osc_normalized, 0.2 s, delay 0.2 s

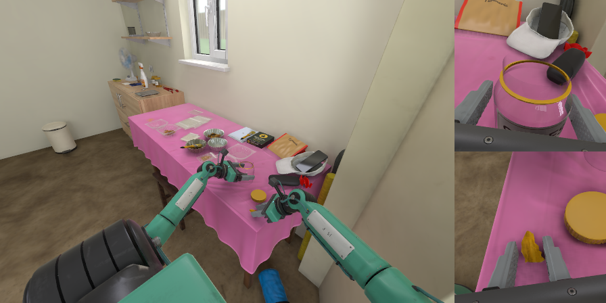R 538 379 16, -18 70 -69, 97 25 0, 31. L 653 548 58, 90 -30 -30, -31 -95 0, 91. Camera 113 71 618, 56 64 -53, 75 -66 0

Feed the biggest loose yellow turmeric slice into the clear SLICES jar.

[0.000, 0.000, 0.000, -0.002, 0.004, 0.001, 0.48, 0.000, 0.000, 0.000, 0.000, 0.000, 0.000, -0.60]
